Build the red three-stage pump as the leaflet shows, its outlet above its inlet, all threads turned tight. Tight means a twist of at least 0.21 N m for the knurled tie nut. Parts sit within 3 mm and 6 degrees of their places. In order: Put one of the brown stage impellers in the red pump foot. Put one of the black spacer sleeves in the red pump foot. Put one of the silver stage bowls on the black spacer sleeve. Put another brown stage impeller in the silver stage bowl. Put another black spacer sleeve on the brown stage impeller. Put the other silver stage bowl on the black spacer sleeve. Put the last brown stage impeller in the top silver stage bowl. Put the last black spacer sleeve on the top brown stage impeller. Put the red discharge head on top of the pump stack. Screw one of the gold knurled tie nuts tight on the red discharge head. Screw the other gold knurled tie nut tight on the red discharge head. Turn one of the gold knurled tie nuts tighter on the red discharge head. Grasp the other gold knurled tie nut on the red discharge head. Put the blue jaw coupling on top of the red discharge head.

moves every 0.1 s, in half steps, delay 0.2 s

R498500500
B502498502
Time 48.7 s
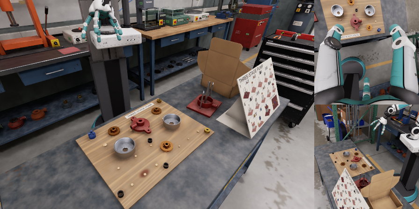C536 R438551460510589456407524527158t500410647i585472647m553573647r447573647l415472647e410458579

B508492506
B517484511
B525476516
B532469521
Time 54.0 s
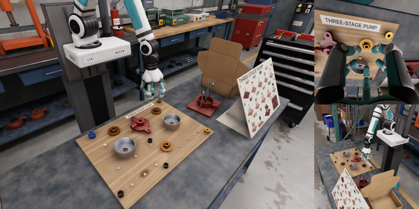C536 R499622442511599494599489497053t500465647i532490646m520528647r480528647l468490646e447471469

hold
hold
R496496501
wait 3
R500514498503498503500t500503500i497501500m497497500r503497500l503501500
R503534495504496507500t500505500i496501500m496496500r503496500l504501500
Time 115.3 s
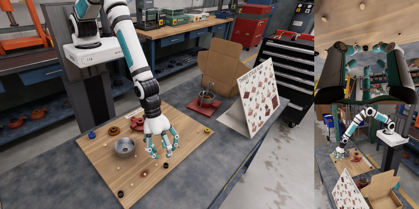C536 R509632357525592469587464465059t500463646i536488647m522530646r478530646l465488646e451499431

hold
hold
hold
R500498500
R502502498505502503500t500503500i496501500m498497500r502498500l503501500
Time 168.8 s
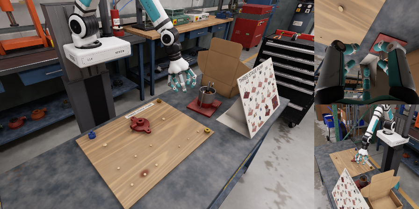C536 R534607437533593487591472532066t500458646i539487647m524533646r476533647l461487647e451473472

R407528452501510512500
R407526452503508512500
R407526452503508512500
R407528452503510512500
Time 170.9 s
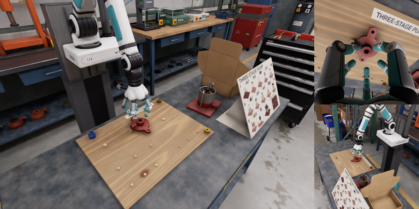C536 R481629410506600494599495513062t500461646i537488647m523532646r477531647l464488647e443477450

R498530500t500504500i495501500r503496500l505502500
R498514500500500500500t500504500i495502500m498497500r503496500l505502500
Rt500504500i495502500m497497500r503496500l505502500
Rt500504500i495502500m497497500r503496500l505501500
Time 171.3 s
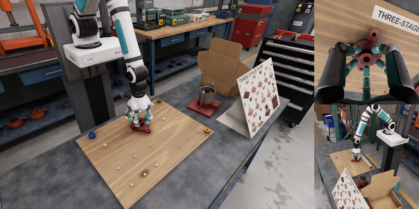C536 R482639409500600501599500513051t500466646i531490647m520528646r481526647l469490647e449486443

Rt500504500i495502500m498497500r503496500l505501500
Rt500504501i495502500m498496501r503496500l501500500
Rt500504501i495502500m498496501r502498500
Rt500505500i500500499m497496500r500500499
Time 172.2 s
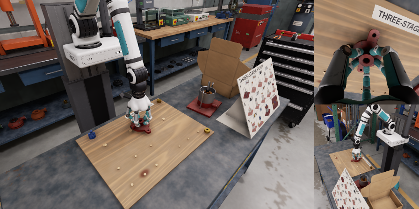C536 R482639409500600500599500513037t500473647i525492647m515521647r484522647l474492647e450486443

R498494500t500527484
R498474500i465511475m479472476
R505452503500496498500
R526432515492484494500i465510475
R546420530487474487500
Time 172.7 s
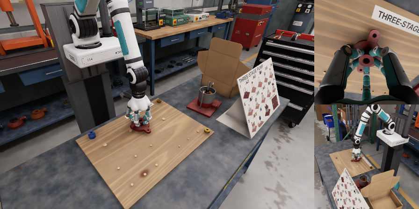C536 R482638409500600500599500513033t500476646i523493646m514519646r485520647l476492646e449485444

R562426539481466482500
R570442544479460480500
R576454544482456484500
R578456546487456489500
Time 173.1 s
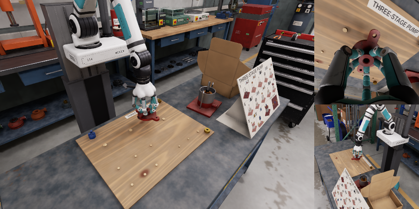C536 R492624415509599492595494531033t500476646i523493646m514519646r485520647l476492646e445475455

R580460545488456492500
R580462545488456492500
R578462546488456492500
R578462546488456494500
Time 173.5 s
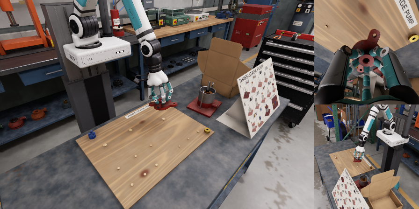C536 R510616424522597486578491562033t500476646i523493646m514519646r485520647l476492646e446472464

R579462548488456494500
R581462547486456493500
R580460545487456495500
R578460546489458498500
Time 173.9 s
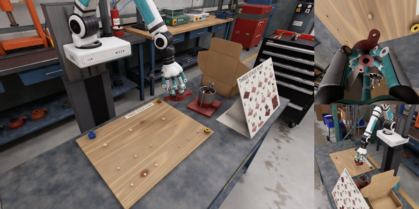C536 R529609435530594486553496585033t500476646i523493646m514519646r485520647l476492646e450472470

R580460545494458510500
R582460545496456519500
R582462545498456525500
R580464543498458529500
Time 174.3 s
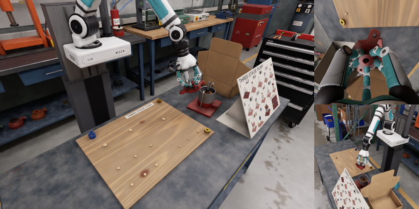C536 R548603445532594490522503598033t500476646i523493646m514519646r485520646l476492646e455475474

R574466538500462529500
R567470534504466526500
R551480525504472519500i465509475l534511475
R535492519503480514500
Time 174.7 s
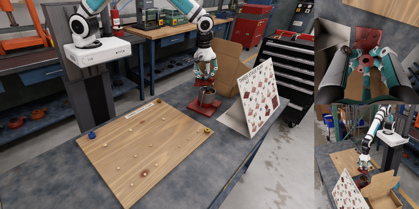C536 R566597455512599497488505599033t500476646i523493646m514519646r485520647l476492646e469487476

R517494511500490508500
hold
hold
R496490499
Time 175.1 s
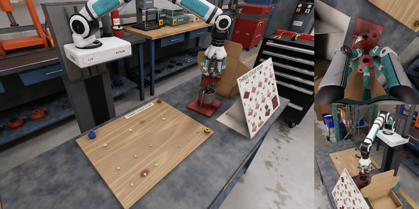C536 R574597459499600500472500596033t500476646i523493646m514519646r485520647l476492646e479500477

hold
hold
hold
hold
hold
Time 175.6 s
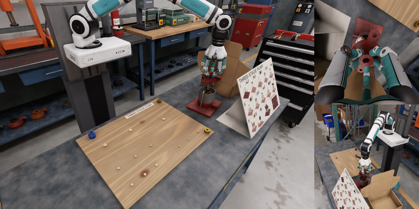C536 R574597459499600500473500596033t500476646i523493646m514519646r485520646l476492646e479500477

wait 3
R496492501
R496498499502498498500
R498506498
R498508498
R496508499
R496510501
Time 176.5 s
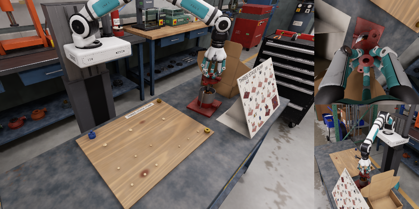C536 R575599459500600500472500596033t500476646i523493646m514519646r485520646l476492646e479501476

R496514501
R498522500
R496528499
R496522499
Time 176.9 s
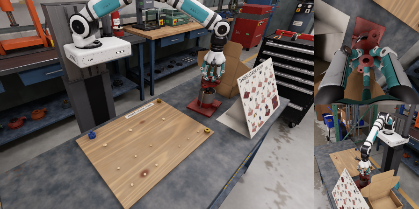C536 R574604459500600500472500596033t500476646i523493646m514519646r485520646l476492646e480502476

R498512500
R496506501
R496504501
R496498501
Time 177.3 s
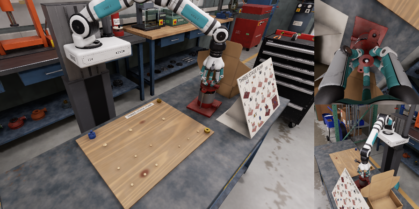C536 R575610459500600500472500596033t500476646i523493646m514519646r485520646l476492646e482505476

hold
hold
hold
hold
R498498498
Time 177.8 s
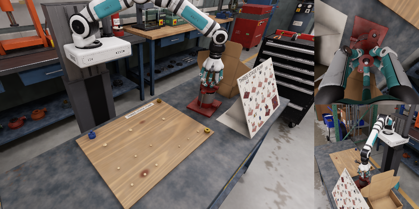C536 R574612459500600500472500596033t500476646i523493646m514519646r485520646l476492646e482506476

R498504498
R496506501
R496502501
R496500501
Ri465508475m479472477l535510475
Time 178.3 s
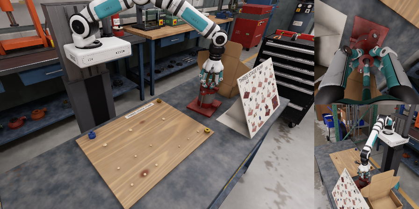C536 R575614459500600500472500596033t500476646i523493646m515519646r485520646l476492646e483507476

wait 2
R496500501t500514494i480505490m488485491r512483490l519506490
Rt500501500i499500500m500499500r500499500l501500500
R496500501500502500500t500499500i501500500m500501500r500501500l499500500
hold
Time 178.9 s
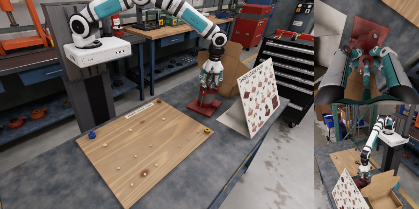C536 R575615459500600500472500596033t500475646i523493646m515519646r485520647l476492646e483508476

Rt500500499i500500499m500500499r500500499l500500499
Rt500499499i500500499m500500499
Rt500496500i504499500m503504500r497503500l496499500
Rt500493500i508497500m504506500r495506500l494498500
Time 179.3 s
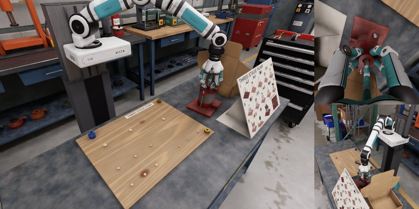C536 R575615459500600500473500596038t500473647i525492647m516521647r484522647l474492647e483508476

Ri507497500r496505500
Rt500498500i503499500r498502500l498499500
R498488498t500499500i502499500m501502500r499501500l499499500
R498466498t500496500i504499500m502504500r498503500l496498500
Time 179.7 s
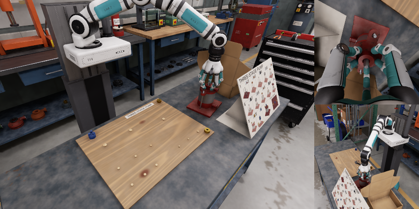C536 R574615459500600500473500596049t500467647i531490647m519526646r481527647l469490647e483508476

R495444495500498500500t500493500i507498500m504506500r496506500l493498500
R491432479500494500500l494498500
R484440457499490496500
R477478427497486488500
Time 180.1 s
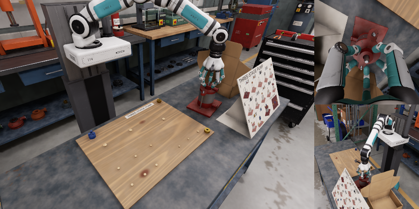C536 R574609458500600500472500596058t500463647i535489647m522530646r478530647l465488647e482505476

R471514408494480481500
R467534403488478476500
R468540405485480473500
R469544409481480471500
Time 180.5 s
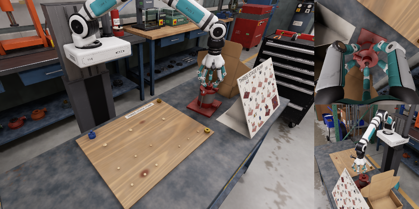C536 R570604444508600498462505592065t500460647i539488647m524533646r476533647l462487647e476497470

R469546411477480472500
R472548414478482476500
R473552418479484482500
R477556427481486490500
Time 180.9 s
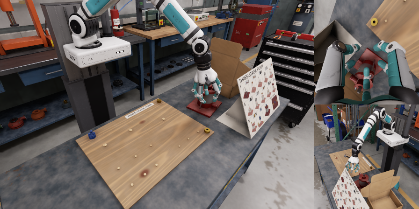C536 R565614423530595488451526583065t500460647i539488647m524533646r476533647l461487647e470493462

R483554442487490497500
R488546464494494501500
R492534483499498504500
R495516495
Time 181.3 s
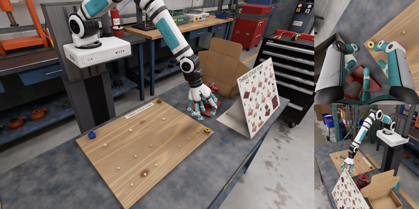C536 R560626406539590480445540573065t500460647i539488647m524533646r476533647l461487647e471499454

R498502498
hold
hold
hold
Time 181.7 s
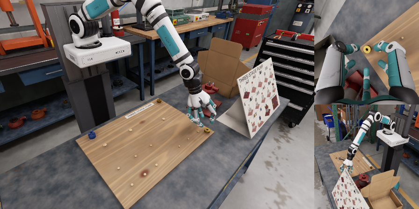C536 R560631404537591480443539572065t500460647i539488647m524533646r476533647l461487647e472503453

R502502498503500505500t500502500i497501500m499498500r502498500l502501500
R505508495507500513500t500505500i495501500m497496500r503496500l505502500
R510514491511500520500i495501500r503496500
R514516491512500524500t500505500i495501500m497496500r503496500l505502500
R516518490514500525500t500505500i495502500m497496500r503496500l505501500
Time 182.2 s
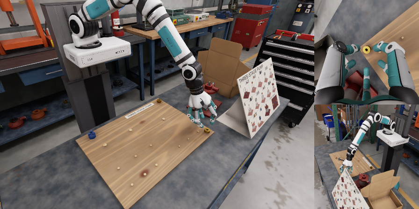C536 R560632404533593482441535573061t500462647i537488647m523531646r477531647l463488647e473506452

R516520490515500527500t500505500i495502500m497496500r503496500l505501500
R512522491514500525500t500505500i495502500m497496500r503496500l505502500
R508526492511500520500t500505500i495502500m497496500r503496500l505502500
R505526495507500515500t500505500i495502500m497496500r503496500l505502500
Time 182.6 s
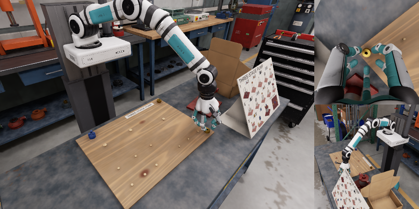C536 R564637401513599492436514576049t500468647i531490647m519527646r481527647l469490647e479522449

R502524498506500509500t500505500i495502500m497496500r503495500l505502500
R498516500503500503500t500505500i495502500m497496500r503495500l505502500
Rt500505500i495501500m497496500r503495500l505502500
R498498500500500500500t500505500i495501500m497496500r503495500l505501500
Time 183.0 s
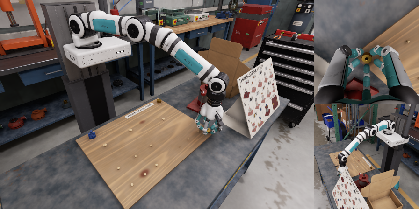C536 R565643401501600499435501576037t500475647i525492647m516522647r484522647l475492647e482542447

Rt500505500i494502500m497496500r504495500l506501500
R496498501t500505500i494502500m497496500r504495500l506502500
Rt500501500i498501499m499499500r502498499l502501499
Rt500507496i489503494m494491495r507490494l510503494
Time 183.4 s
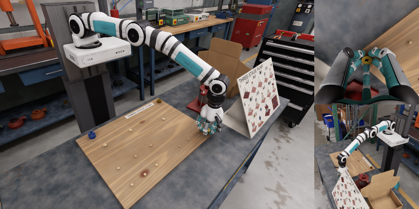C536 R565645401500600500436500576025t500480647i520494647m513518647r487517647l480494647e482545447

Rt500513492i481506487m489484488r512483487l519506488
Rt500517489i476508483m485480484r515479483l524508484
Rt500516490i477508485m486481486l523508485
Ri478509486
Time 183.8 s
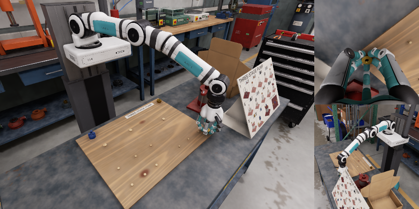C536 R565645401500600500436500576022t500482646i518494647m512516646r489516647l482494647e482544447

Rm487481487r514480485l522508486
hold
R496484501
R497462503
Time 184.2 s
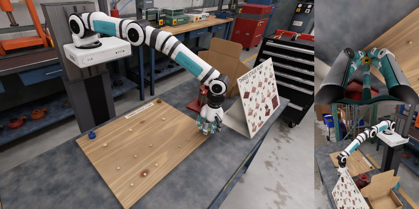C536 R565645400500600500436500576021t500482646i517494646m511516646r489516647l483494646e482544447

R496448511499496496500
R496444526496494493500
R495444534493492489500
R495444540493490485500
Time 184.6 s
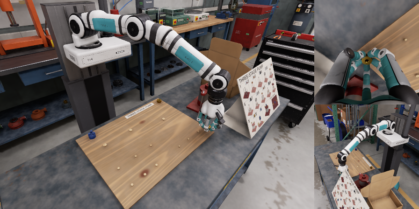C536 R565638401501600500435501576021t500482646i517494646m511516646r489516647l483494646e481536448

R495444550489488480500t500515491m488481486r514479485l521509486
R493444561489486478500
R494444573492484483500
R494444581493482489500
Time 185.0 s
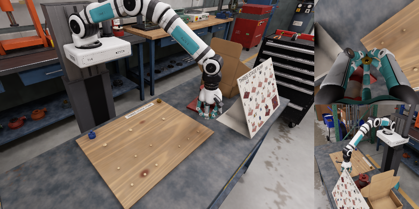C536 R565626410513599493430514570021t500482646i517494646m511516646r489516647l483494646e478512454

R497444585498480502500
R498446582506480515500
R499452578510480524500
R501458574509482529500
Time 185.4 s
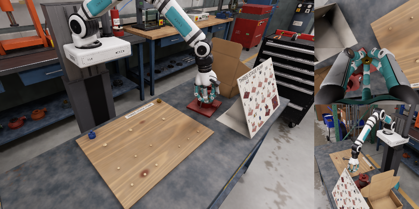C536 R565614428522597491423523559021t500482646i517494646m511516646r489516647l483494646e473496464

R499474558508486525500
R499490539506490517500
R496498519504496509500
Ri479510486r513478484l521510486
